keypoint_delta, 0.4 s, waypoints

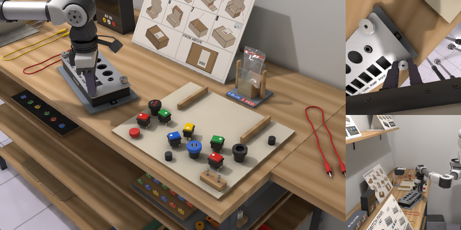R -249 668 1033, -1 100 0, 6 0 -100, 20. Base. Camera 736, -2 60 80, 100 4 0

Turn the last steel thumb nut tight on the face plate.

R500501500501500515499500485
